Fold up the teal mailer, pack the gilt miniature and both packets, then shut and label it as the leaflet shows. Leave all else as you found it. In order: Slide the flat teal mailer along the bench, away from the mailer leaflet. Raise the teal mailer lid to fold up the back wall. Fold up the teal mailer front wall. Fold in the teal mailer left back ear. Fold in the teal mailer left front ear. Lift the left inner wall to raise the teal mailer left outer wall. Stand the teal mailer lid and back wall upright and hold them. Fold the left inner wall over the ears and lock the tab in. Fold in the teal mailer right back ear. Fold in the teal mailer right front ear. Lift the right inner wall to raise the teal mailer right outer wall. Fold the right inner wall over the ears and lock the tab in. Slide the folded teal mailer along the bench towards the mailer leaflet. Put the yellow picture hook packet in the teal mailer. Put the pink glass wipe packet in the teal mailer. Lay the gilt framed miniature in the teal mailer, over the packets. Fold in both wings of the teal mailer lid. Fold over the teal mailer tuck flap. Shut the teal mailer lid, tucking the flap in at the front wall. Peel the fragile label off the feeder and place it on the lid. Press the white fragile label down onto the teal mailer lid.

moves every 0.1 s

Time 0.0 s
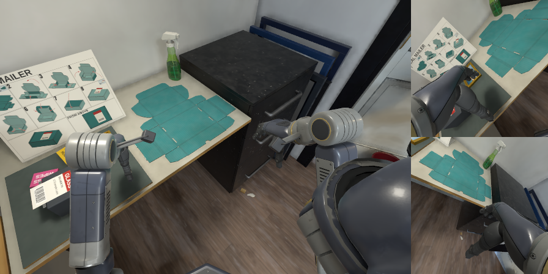C550 R547624336500600500459500591096t515488623i521606624m504606625r487607622l472604602e575631266 L440627326500600500541500409096t515512623i521394624m504394625r487393622l472396602e444631248 E476550

R500499499 L500499499
Lt500501499i500498499
Lt500508497i500491496m500495498r500498499
R499500498 L499500498t499515492i500484491m500490494r500492495l499495497
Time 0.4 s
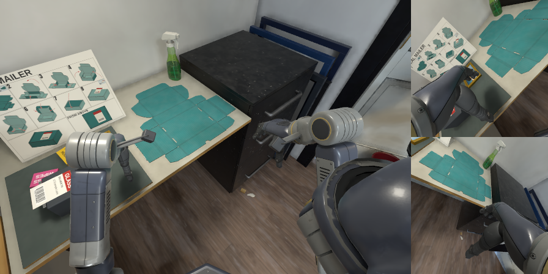C550 R547624336500600500459500591096t515488623i521606624m504606625r487607622l472604602e575631266 L440627326500600500541500409096t515516622i521391623m504391624r487392621l472396602e444631248 E476550

Lt501520487i500478485m500481487r500485490l499489492
Lt501517486m500481486r500483488l498482484
Lt500510491i500490490l499487487
Lt499506494i500495494m500493494r500492494
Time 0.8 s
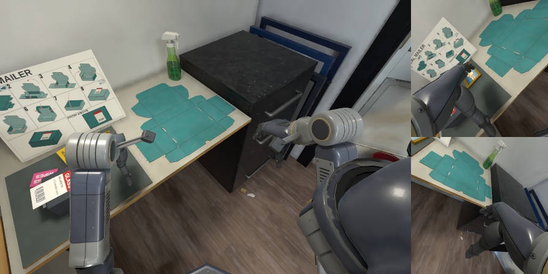C550 R547624336500600500459500591096t515488623i521606624m504606625r487607622l472604602e575631266 L440627326500600500541500409096t515536607i521372609m504371610r487374609l470379589e444631248 E476550

Lr500494495l499496495
Lm500499499l499497496
Rt500499499i500502499
Rt500492497i500509496m500505498r500503499 Ll499497496
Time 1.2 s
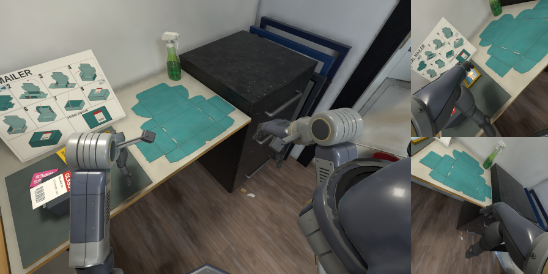C550 R547624336500600500459500591096t515488623i521606624m504606625r487607622l472604602e575631266 L440627326500600500541500409096t515536606i521370607m504369608r487369605l470379588e444631248 E476550

Rt499485492i500515491m500514492r500509495l499505497
Rt501480487i500522485m500516489r500515490l499511492
Rt501483487m500515488r500517488l498518484
Rt499490491i500509491r500511491l499513487
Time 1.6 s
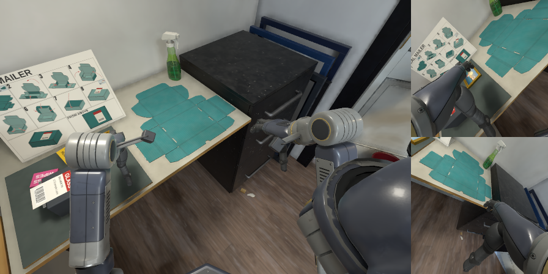C550 R547624336500600500459500591096t516467611i521627610m504624613r487623611l470618591e575631266 L440627326500600500541500409096t515536606i521370607m504369608r487369605l470378587e444631248 E476550

Rt499495495i500505495m500508493r500508494
Rt500498497m500505496r500506495l499504495
Ri500502499l499503496
B501497501
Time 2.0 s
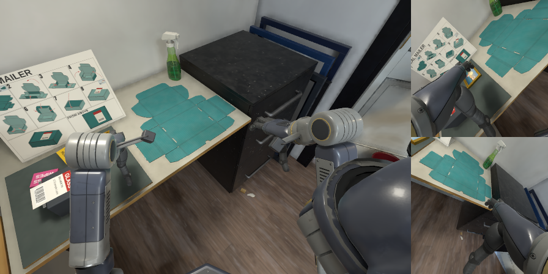C550 R547624336500600500459500591096t515464606i521630607m504630608r487631605l470622588e575631266 L440627326500600500541500409096t515536606i521370607m504369608r487369605l470378586e444631248 E476550

Rl499503496 B503491504
B507482508
B511473512
Rl499503496 B514464516
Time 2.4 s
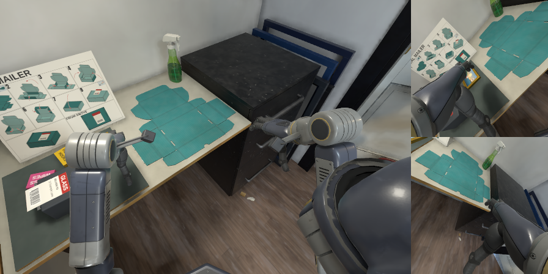C550 R547623337500600500459500591096t515463606i521630607m504630608r487631605l470622587e575631266 L440627327500600500541500409096t515536606i521370607m504369608r487369605l470378586e444631248 E477550

B517457520
B520451522
B522447524
B524443526
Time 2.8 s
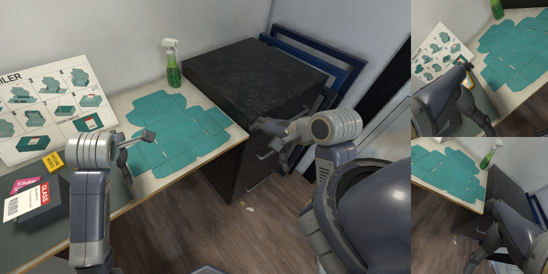C550 R547624336500600500459500591096t515463606i521630607m504630608r487631605l470623586e573631264 L440627327500600500541500409096t515536606i521370607m504369608r487369605l470378586e442631247 E476550

B525440528
B525438528
B525439528
B524440527
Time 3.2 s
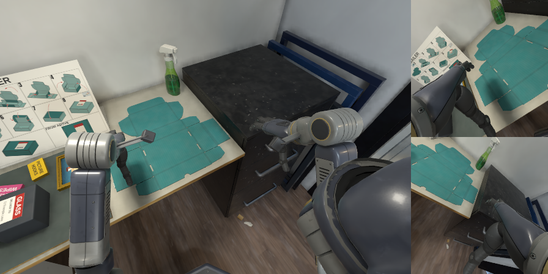C550 R547624336500600500459500591096t515463606i521630607m504630608r487631605l470623586e572631263 L440627326500600500541500409096t515536606i521370607m504369608r487369605l470378586e441631246 E476550

B523443526
B522447524
B519453521
B516459518
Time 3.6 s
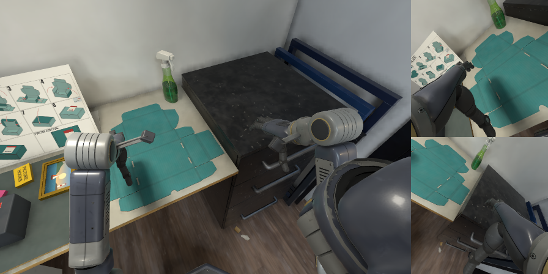C550 R546624336500600500459500591096t515463606i521630607m504630608r487631605l470623586e573631263 L440627326500600500541500409096t515536606i521370607m504369608r487369605l470378586e442631246 E476550

B513467515
B510475512
B507484508
B503492503
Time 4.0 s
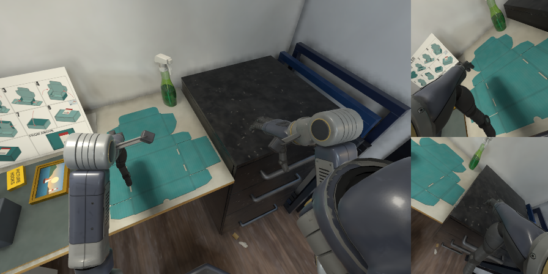C550 R546624335500600500459500591096t515463606i521630607m504630608r487631605l470623586e574631265 L440627326500600500541500409096t515536606i521370607m504369608r487369605l470378586e443631247 E476550

hold
hold
hold
hold
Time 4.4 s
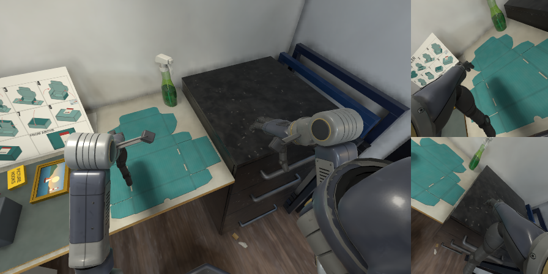C550 R547624336500600500459500591096t515463606i521630607m504630608r487631605l470623586e575631267 L440627326500600500541500409096t515536606i521370607m504369608r487369605l470378586e444631249 E476550

hold
hold
hold
hold
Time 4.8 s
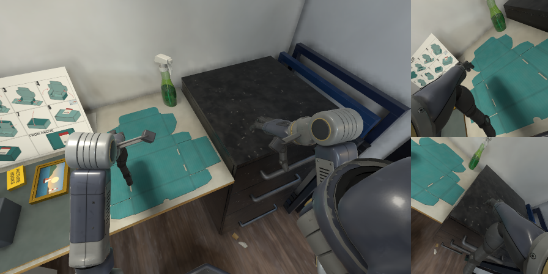C550 R547624336500600500459500591096t515463606i521630607m504630608r487631605l470623586e575631266 L440627326500600500541500409096t515536606i521370607m504369608r487369605l470378586e444631248 E476550

E501500
E514501
E541503
E573505
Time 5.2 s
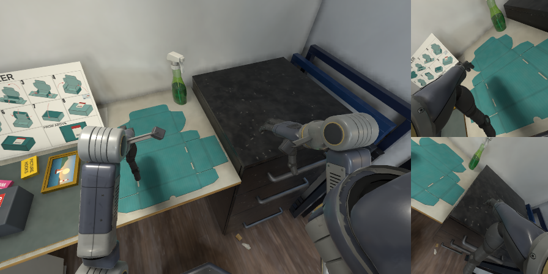C550 R557624331500600500468500595096t515463606i521630607m504630608r487631605l470623586e578631259 L450627332500600500532500405096t515536606i521370607m504369608r487369605l470378586e446631254 E482550

E596506
E600506
E584505
E552503
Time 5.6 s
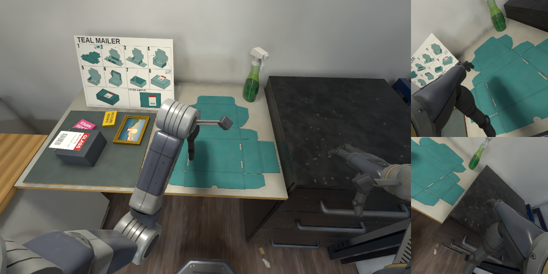C552 R593623301500600500508500600096t515463606i521630607m504630608r487631605l470623586e584630227 L494626343500600500492500400096t515536606i521370607m504369608r487369605l470378586e460630273 E505552

hold
hold
hold
hold
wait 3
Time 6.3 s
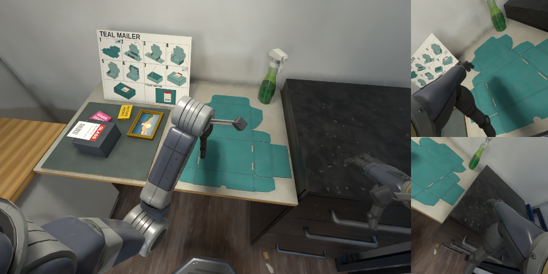C552 R597623296500600500513500599096t515463606i521630607m504630608r487631605l470623586e584630222 L500626344500600500487500401096t515536606i521370607m504369608r487369605l470378586e463630275 E508552

L501498500
L505495502501502499500
L510491504502503498500e498496511
L515487507503504497500e495493517
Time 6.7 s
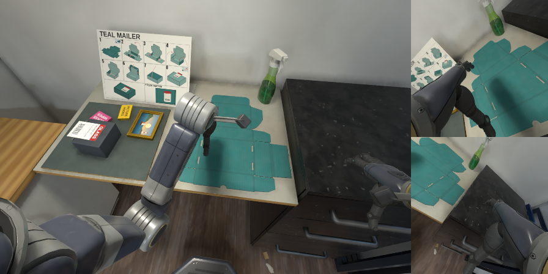C552 R596623296500600500513500599096t515463606i521630607m504630608r487631605l470623586e584630222 L504624345502600502484502401096t515536606i521370607m504369608r487369605l470378586e463629278 E508552

L518484509503506496500e495491521
L520482510504507496500e493488524
L519481510504507497500e490485527
L517482510504507499500e486482530
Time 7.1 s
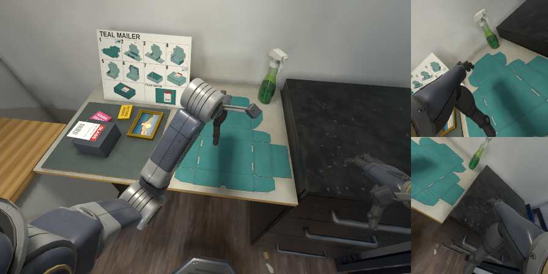C552 R596623296500600500513500599096t515463606i521630607m504630608r487631605l470623586e584630222 L513616350506600507474508404096t515536606i521370607m504369608r487369605l470378586e460624288 E508552

L514486511503507500500e482479531
L509490512502506502500e478476531
L502496513501505504500e474473530
L493502514499503505500e469471527
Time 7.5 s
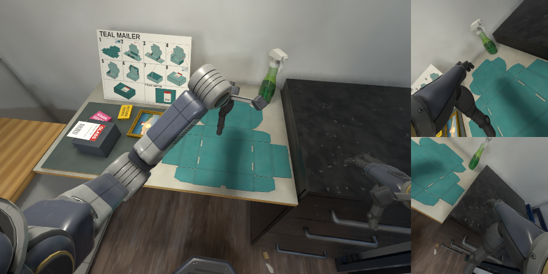C552 R596623296500600500513500599096t515463606i521630607m504630608r487631605l470623586e584630222 L516613356501600509465509407096t515536606i521370607m504369608r487369605l470377586e450614301 E508552

L484508514498501507500e467470523
L475513515496498508500e465469519
L467517515495496509500e465468515
L461519515495494509500e465468511
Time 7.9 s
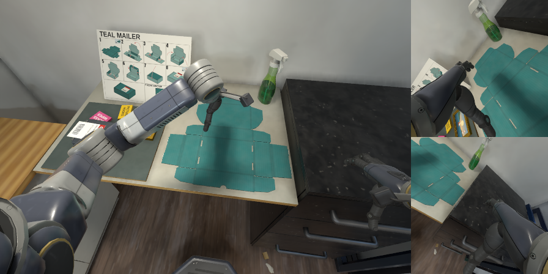C552 R596623296500600500513500599096t515463606i521630607m504630608r487631605l470623586e584630222 L506619362490599503467500405096t515536606i521370607m504369608r487369605l470377586e435600310 E508552

L457519514495492508500e468470507
L455518511494491508500e471473504
L457515509495492507500e476476502
L462512507496493506500e480480500
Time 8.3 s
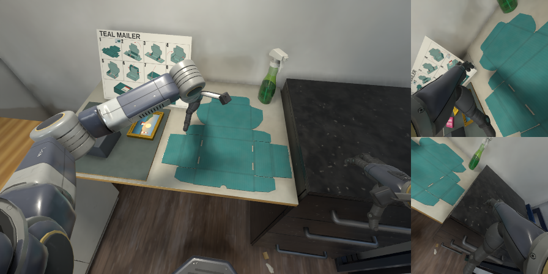C552 R597623296500600500513500599096t515463606i521630607m504630608r487631605l470623586e584630222 L487627367478597493480489403096t515536606i521370607m504369608r487369605l470377586e422588312 E508552

L470508504497494504500e485484499
L479505502498495503500e491490499
L489502501e497495500
hold
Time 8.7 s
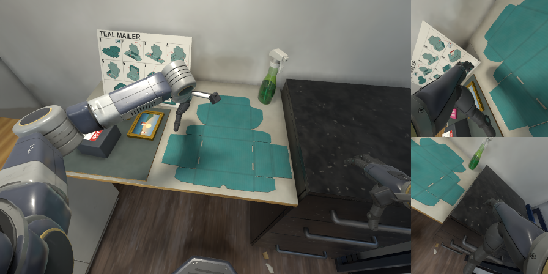C552 R597623296500600500513500599096t515463606i521630607m504630608r487631605l470623586e584630222 L477630369474596488488484402096t515536606i521370607m504369608r487369605l470377586e418583311 E508552

hold
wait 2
L499499498
L499499497
hold
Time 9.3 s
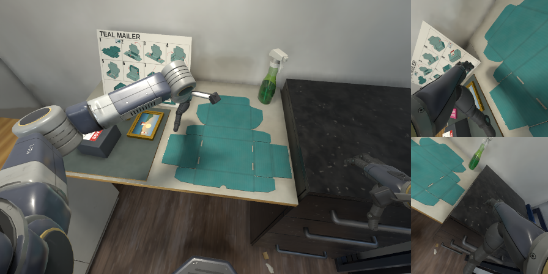C552 R597623296500600500513500599096t515463606i521630607m504630608r487631605l470623586e584630222 L477630368474596488488484402096t515536606i521370607m504369608r487369605l470377586e417583311 E508552

hold
R490500514499500498500t500503502i500496503m500498502r500497503l501497504 Lt500498502i500503502m500503502r500503502l501503504
R481500529497500496500t500509508i500488510m500489509r500488509l502489511 Lt500491508i500511509m500511509r500511509l502511510
R477500534496499496500t500512510i500487511m500488510r500487510l502488511 Lt500488510i500512510m500512510r500512510l502512511
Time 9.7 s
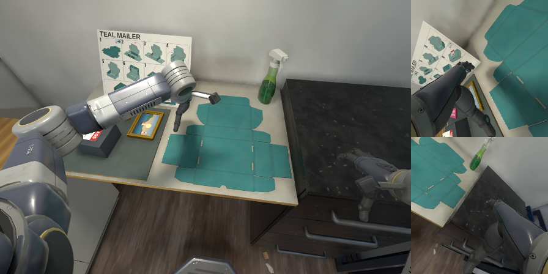C552 R593623303503600497513502599096t515466609i521626611m504627611r487627608l471619591e589628227 L477630368474596488488485402096t515534609i521374610m504373611r487373607l471381591e417583311 E508552

R477500534497499496500t500510508i500487509m500488509r500487509l501488510 Lt500489508i500511509m500512509r500511509l501510509
R477500534497500495500t500507505i500485509m500488508r500489508l500489508 Lt500492505i500512508m500512508r500512508l500510508
R477500533497500495500t500505503i500485507m500488507r500489507l500487507 Li500512507m500512507r500512507l500510507
R477500533497499496500t500504502i500486505m500488505r500488505e515482541 Lt500496502i500512507m500512505r500513505l500511506
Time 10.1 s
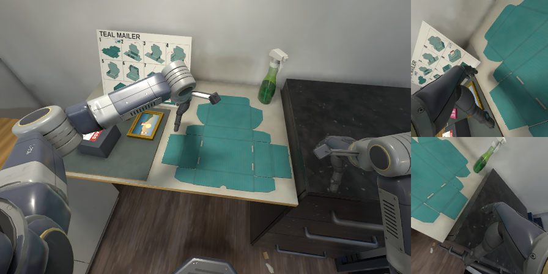C552 R583623317510599491513507599096t515478618i521609623m504611623r487611620l472602604e599622242 L477630368474596488488484402096t515522618i521389621m504389623r487389619l472396602e417583311 E508552

R477500533497499496500t500505502i500486502m500488502r500487502e510482542 Lt500496502i500512504m500512502r500512502l501508504
R477500533497499496500t500507504i500491500m500489501r500488500l500500501e504483543 Lt500493504i500510502m500511501r500510501l501509504
R478500533498499496500t500508504m500487500r500489500l500494503e499483542 Lt500492504i500510501m500513500r500513500l500506502
R478501534498500496500t500511504i500492499m500487500r500488500l500490503e495482540 Lt500488504i500513500m500512500r500513500l500506502
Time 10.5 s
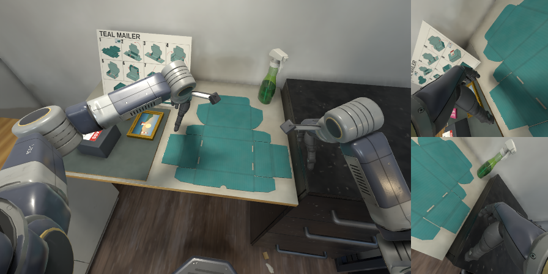C552 R573624332516598486512512599094t515485622i521592626m504596625r487596621l472596606e601613261 L477630368474596488488484402096t515515622i521403625m504404625r487403622l473409609e417583311 E508552

R479502534497500496500t500513502i500492499m500488500r500489500 Lt500487502i500512500m500512500r500512500l499504501
R481503534498499496500t500509501i500497499m500495500r500495500 Lt500490501i500505500m500505500r500505500
R484505535498499497500t500513500i500498500m500497500r500497500 Lt500487500i500504500m500504500r500503500l499498499
R492511535499500498500t500510500i500499500m500499500 Li500501500m500501500
